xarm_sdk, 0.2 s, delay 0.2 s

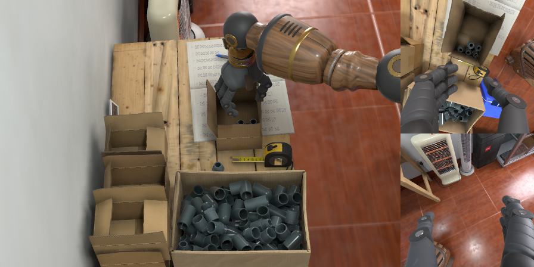R 557 -246 212, 55 24 -80, 39 -92 -1, 126, tips 0 -75 145, 23 74 147, 0 74 147, -23 74 147. L 424 621 211, 0 0 -100, -51 -86 0, 49, tips 0 41 145, 23 -26 147, 0 -26 147, -23 -26 147. Camera -217 1347 1434, 43 -39 -81, -73 -68 -6
right.set_servo_cartesian([556.9, -246.4, 211.7, -179.4, -37.0, 22.8])
right.set_gripper_position(850)
right.move_thumb(0.0, -75.3, 145.1)
right.move_index(23.0, 73.6, 146.7)
right.move_middle(0.0, 73.6, 146.7)
right.move_ring(-23.0, 73.6, 146.7)
left.set_servo_cartesian([424.2, 621.4, 211.3, 180.0, 0.1, -30.6])
left.set_gripper_position(330)
left.move_thumb(0.0, 40.6, 145.4)
left.move_index(23.0, -26.0, 147.0)
left.move_middle(0.0, -26.0, 147.0)
left.move_ring(-23.0, -26.0, 147.0)

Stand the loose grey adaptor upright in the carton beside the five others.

right.set_servo_cartesian([556.8, -246.4, 211.7, -179.4, -37.0, 22.8])
left.set_servo_cartesian([426.7, 646.6, 188.5, 179.8, 0.0, -41.1])
left.set_gripper_position(221)
left.move_thumb(0.0, 31.5, 144.4)
left.move_index(23.0, -21.0, 147.0)
left.move_middle(0.0, -21.0, 147.0)
left.move_ring(-23.0, -21.0, 147.0)
